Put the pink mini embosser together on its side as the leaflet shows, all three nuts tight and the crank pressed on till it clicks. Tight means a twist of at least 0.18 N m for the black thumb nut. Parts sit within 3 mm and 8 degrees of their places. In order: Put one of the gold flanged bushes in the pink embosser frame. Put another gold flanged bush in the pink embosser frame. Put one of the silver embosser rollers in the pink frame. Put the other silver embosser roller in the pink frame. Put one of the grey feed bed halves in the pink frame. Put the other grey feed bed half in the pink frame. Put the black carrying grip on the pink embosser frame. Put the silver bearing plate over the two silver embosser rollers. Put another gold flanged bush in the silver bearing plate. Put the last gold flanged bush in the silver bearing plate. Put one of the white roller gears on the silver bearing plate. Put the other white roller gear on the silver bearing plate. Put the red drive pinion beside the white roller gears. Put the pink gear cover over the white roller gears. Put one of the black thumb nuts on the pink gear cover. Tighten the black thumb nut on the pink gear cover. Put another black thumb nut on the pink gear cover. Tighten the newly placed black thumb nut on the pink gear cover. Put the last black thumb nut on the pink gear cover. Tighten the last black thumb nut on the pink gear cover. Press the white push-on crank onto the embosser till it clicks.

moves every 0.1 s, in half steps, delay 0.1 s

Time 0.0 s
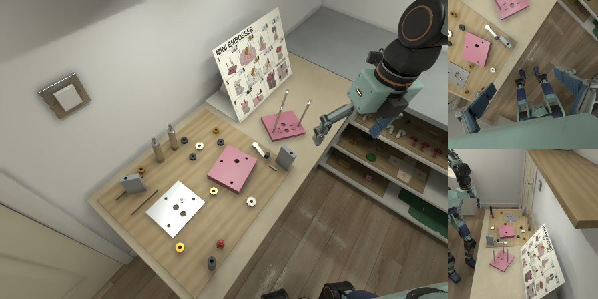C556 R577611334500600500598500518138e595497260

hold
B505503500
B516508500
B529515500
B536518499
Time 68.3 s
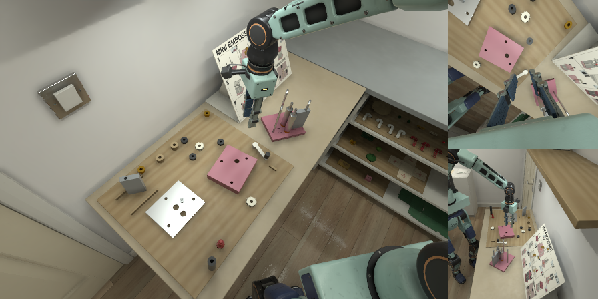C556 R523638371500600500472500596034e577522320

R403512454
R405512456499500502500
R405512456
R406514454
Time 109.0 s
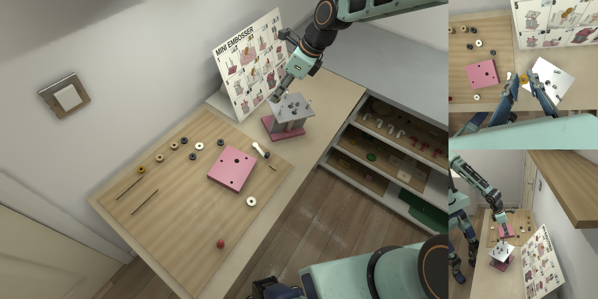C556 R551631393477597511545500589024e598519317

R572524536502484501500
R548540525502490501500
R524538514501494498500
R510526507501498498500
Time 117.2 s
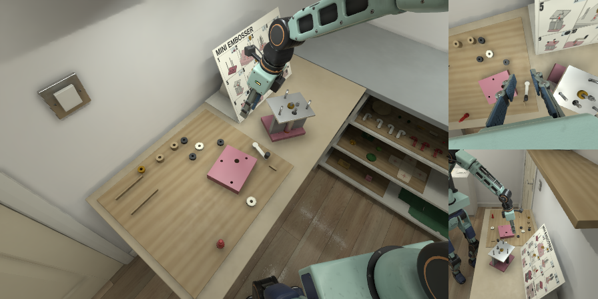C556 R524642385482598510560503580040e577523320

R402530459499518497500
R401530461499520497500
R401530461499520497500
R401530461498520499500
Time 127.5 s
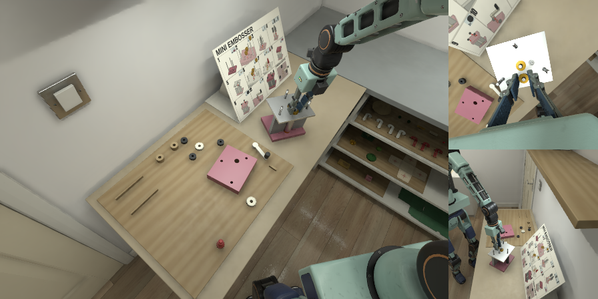C556 R570649395496599513595500531024e585522321

hold
R501502498498500499510
R501502498498500499507
hold
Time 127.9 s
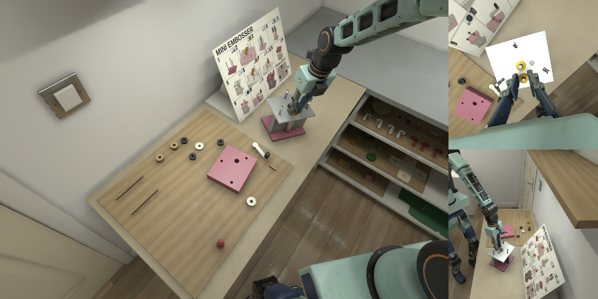C556 R570650395496599513595500530025e585523321

hold
R498504499
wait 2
R496476499
R491448499500500500515
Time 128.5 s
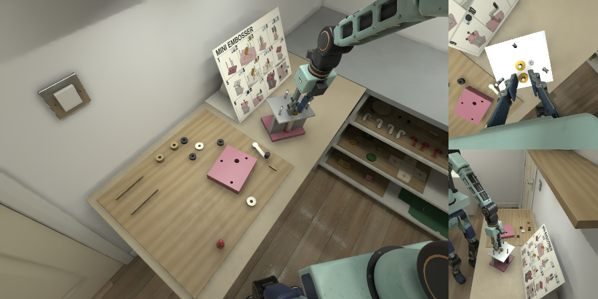C556 R570650395496599513595500530031e585523321

R477430494500498500500
R459436489
R434456487496500499500
R412478480494500498500
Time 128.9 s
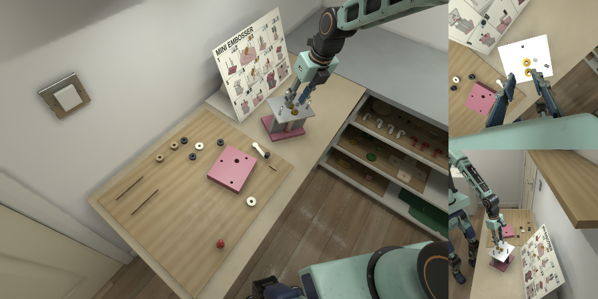C556 R565637393496599513595500531046e583517315

R400498477
R396510476497498498500
R400526477494498498500
R404542479
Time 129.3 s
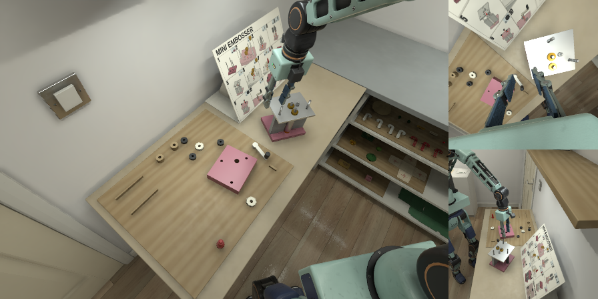C556 R544635388497599510595499532046e573518314

R411552479496498499500
R411554479
R411556479497498501500
R412556477496498499500
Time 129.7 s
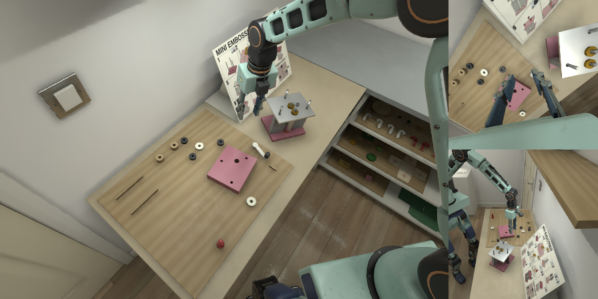C556 R524645383498600506594500533046e561525317

R412556480
R412556480497500501500
R413556478497500501500
R415556479497498501500
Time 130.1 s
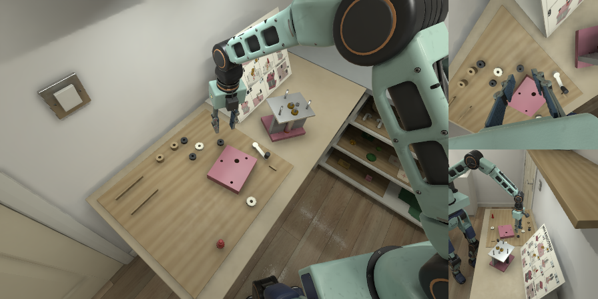C556 R504658378499600503594500534046e548537320

R423552482497498501500
R435544486
R455530489500500500500
R472520491
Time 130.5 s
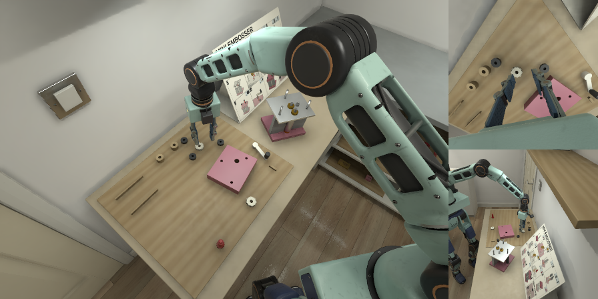C556 R487669374500600500594500534046e537550321

R487508498
hold
hold
hold
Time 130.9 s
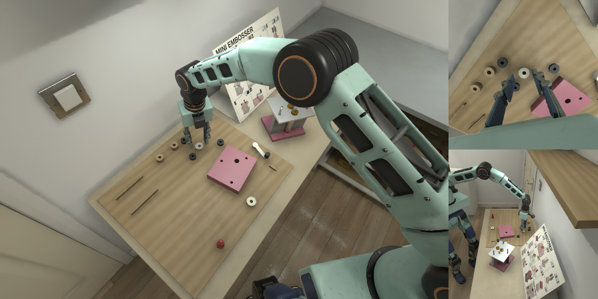C556 R484671373500600500594500535046e535554321

hold
R502518504
R503534507
R504534505
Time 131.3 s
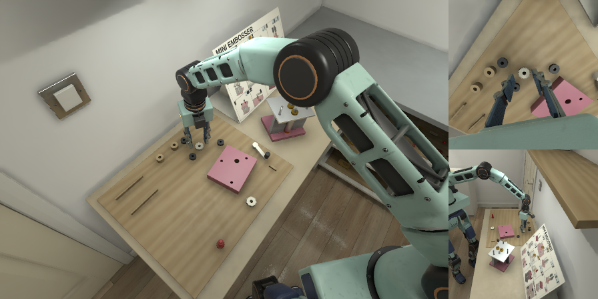C556 R484673373500600501594500535046e535555321

R502522501
R500510500
hold
hold
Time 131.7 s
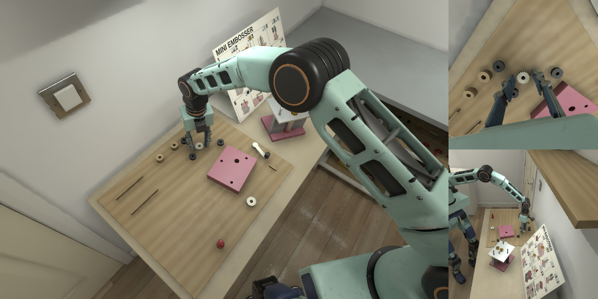C556 R484678374500600500594500535046e534558322

R500500500499500502460
R500500500499500502460
R500500500500500500460
R500500500500500500462
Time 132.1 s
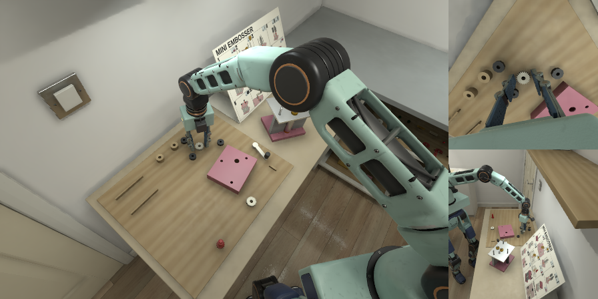C556 R484678374499600500594501535038e535558322

hold
hold
hold
hold
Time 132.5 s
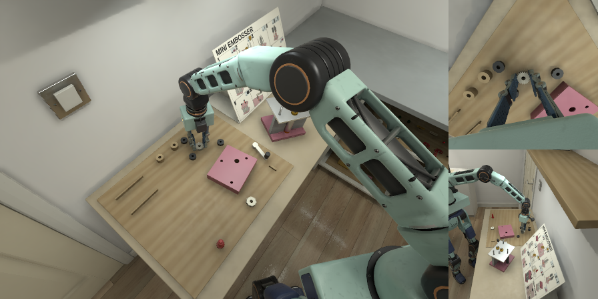C556 R484678374499600500594501535030e535558322

R504474501500498500500
R514446504500496500500
R538432511500490500500e538444504
R564434519498484499500
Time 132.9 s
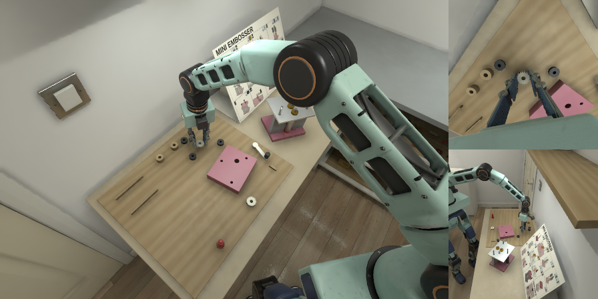C556 R485672375499600501593501536030e536554322

R579440526498480499500
R585446528498478499500
R589450528498476499500
R591448529500476500500
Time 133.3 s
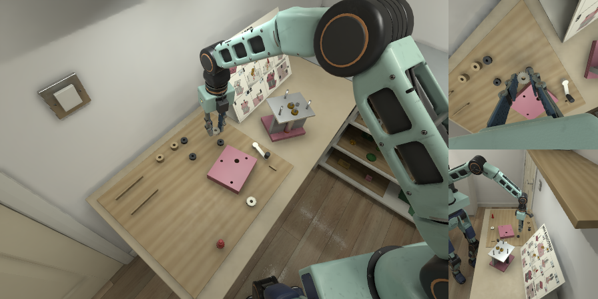C556 R501659380499600500587500549030e549541324

R589450528500478500500
R589450528498478499500
R588450527498478499500
R591448529499476497500
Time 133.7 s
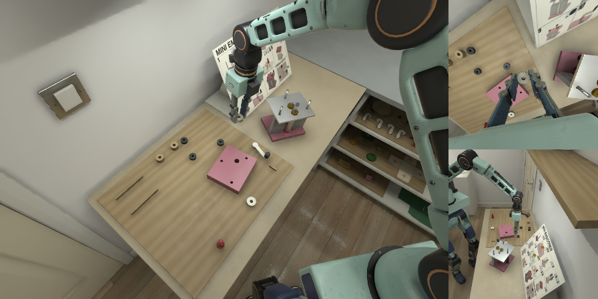C556 R521648386499600500577500564030e563532324

R589450528501476498500
R589452528500478500500
R593460531498478499500
R597470531498476499500
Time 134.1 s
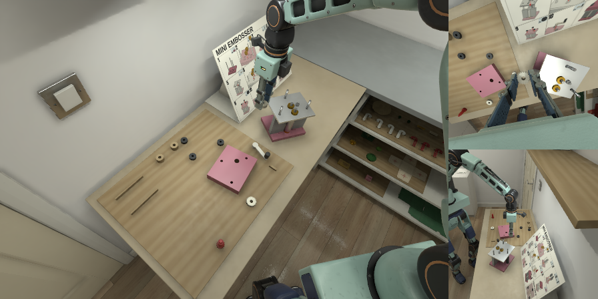C556 R541637393500600501565500576030e575526323

R594486529500476500500
R589502528500478500500
R569526522500482500500
R545544516501488498500
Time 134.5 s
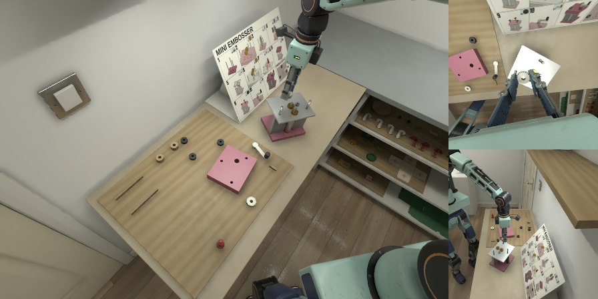C556 R561633399500600500550500586030e586526324

R522540507501494498500
R508526503
R504514501
R500508500
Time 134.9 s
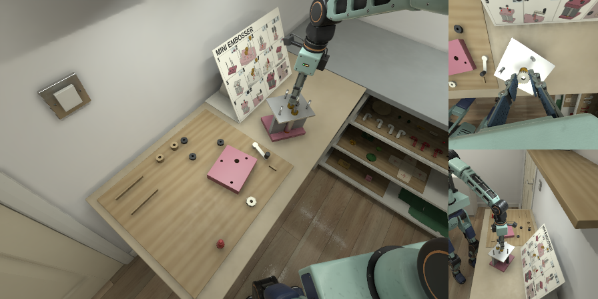C556 R568641402500600500545500589030e589530328

R500502500
hold
hold
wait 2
R499506502
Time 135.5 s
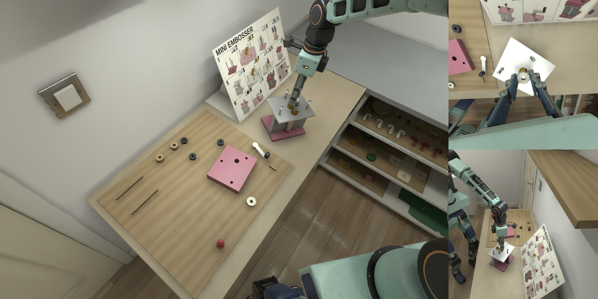C556 R568642402500600500545500589030e589531328

R497512501500498500500
R497514501
R496510502
R499506502
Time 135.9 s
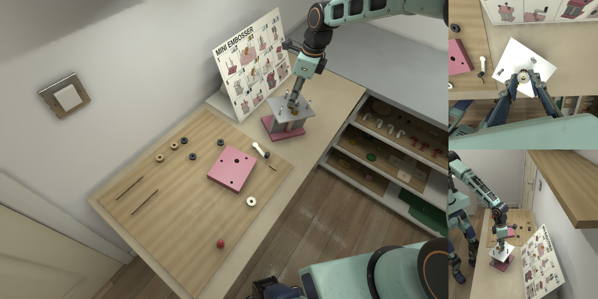C556 R567644402500600500544500590030e589532329

R500506500
hold
hold
hold
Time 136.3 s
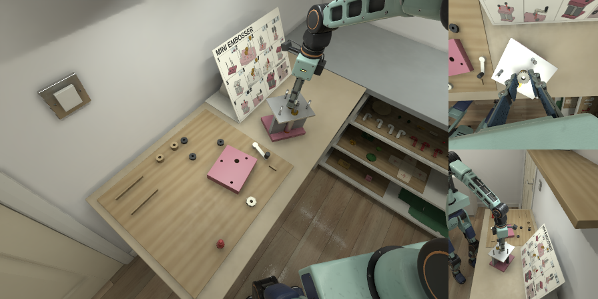C556 R567645402500600500544500590030e589532329

R500506500
R499512502
R499514502
R500510500
hold
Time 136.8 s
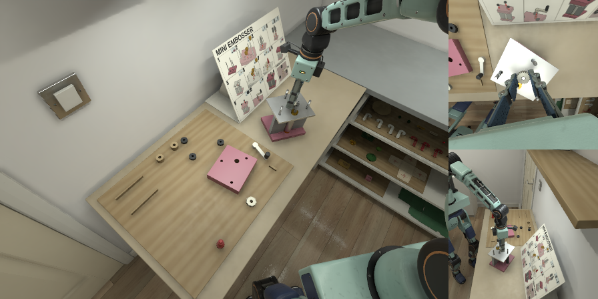C556 R567647402500600500544500590030e589533330

hold
R500502500500500500510
R500502500500500500507
hold
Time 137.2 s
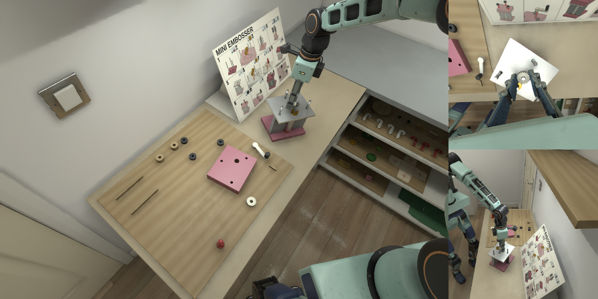C556 R567648402500600500544500590030e589533330

hold
hold
hold
R499474497500502500500
R497448493500502500509
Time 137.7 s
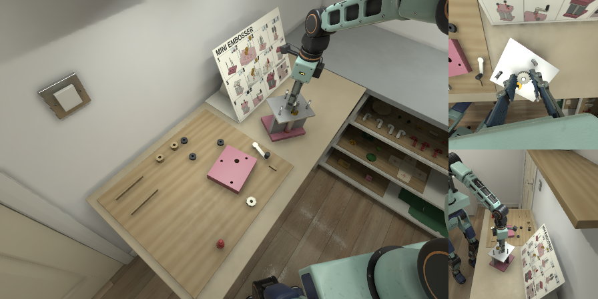C556 R567648402500600500544500590037e589534330

R489438476500506500500
R478448454500512500500
R465464431500518500500
R457484413498522499500
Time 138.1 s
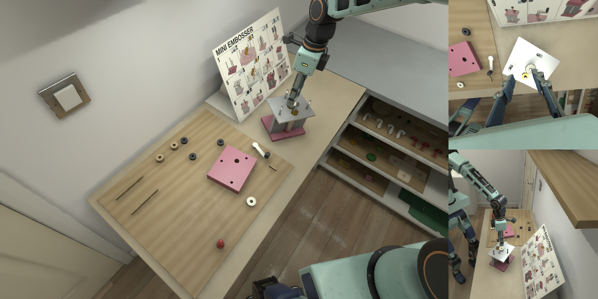C556 R564636395500600501551499586046e588525323

R453504404497526501500
R455518405497526501500
R457530409498524499500
R458542412498522499500
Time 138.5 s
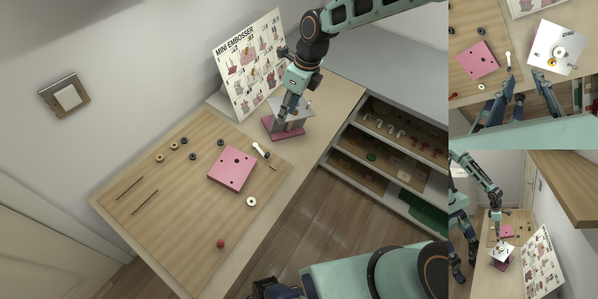C556 R554637374500600501566499575046e583514312

R458548412499522502500
R460548413499522502500
R458548415498522499500
R458548415498522499500
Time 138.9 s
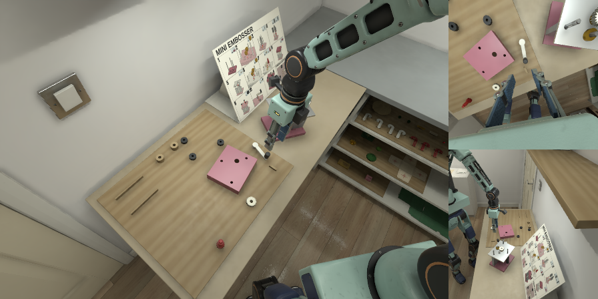C556 R545648355500600501578500563046e576511307

R458548412500522500500
R460548413500524500500
R460548413499522502500
R460550416499522502500
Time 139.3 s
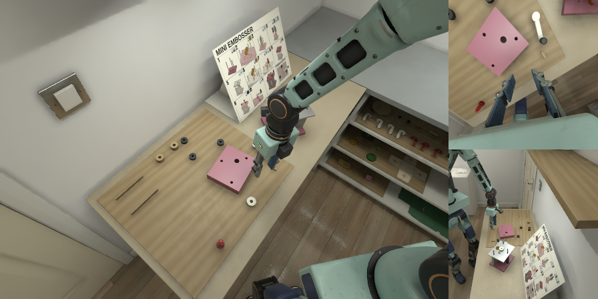C556 R536659336500600501588500548046e565512303

R468550428500518500500
R475546445498514499500
R482538462498510499500
R490526479500506500500
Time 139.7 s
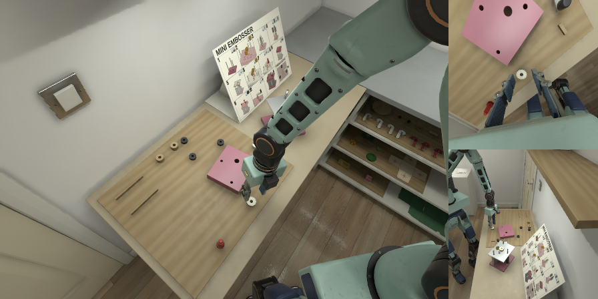C556 R530669322501600500593500537046e552516301

R495510489
hold
R500500500499500502500
hold
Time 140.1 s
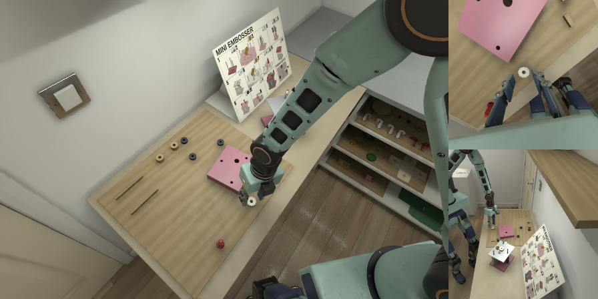C556 R529671320500600500594500535046e548518301

hold
hold
R501516503
R502530504
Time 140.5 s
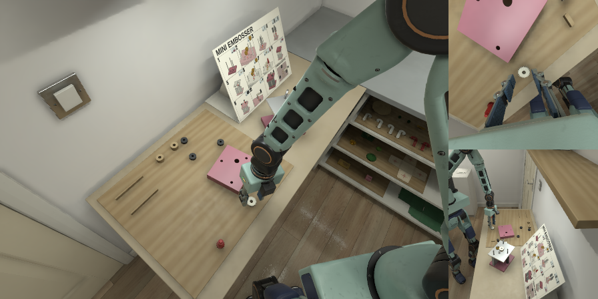C556 R529672320500600500594500535046e549518302

R502530504
R502522501
R501512498
hold
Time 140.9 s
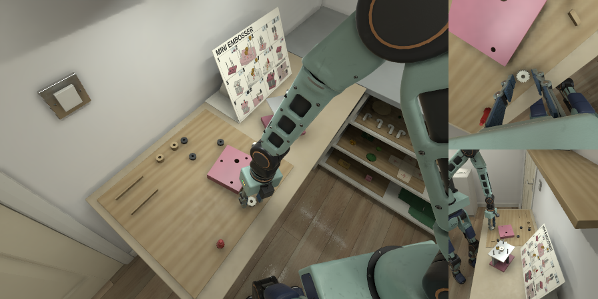C556 R530678320500600500594500535046e546523305

hold
R500500500500500500460
R500500500500500500460
R500500500500500500460
R500500500500500500463
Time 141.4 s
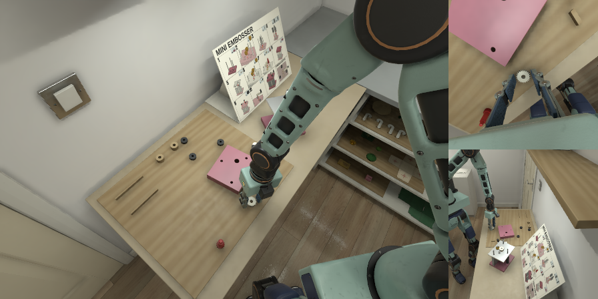C556 R529678320500600500594500535037e546523305

hold
hold
hold
hold
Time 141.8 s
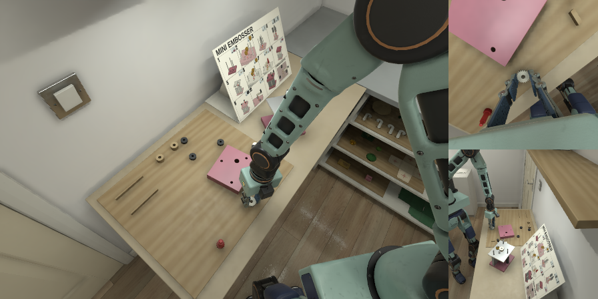C556 R529678320500600500594500535029e546523305

R502474504
R507450512
R519438532
R531440554500502500500
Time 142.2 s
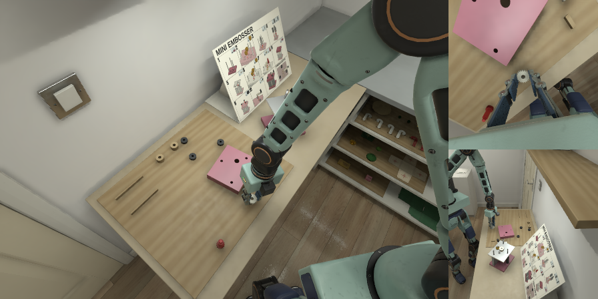C556 R530672321500600500594500535029e549519303

R539446572
R543454579
R545458583
R545458583500502500500
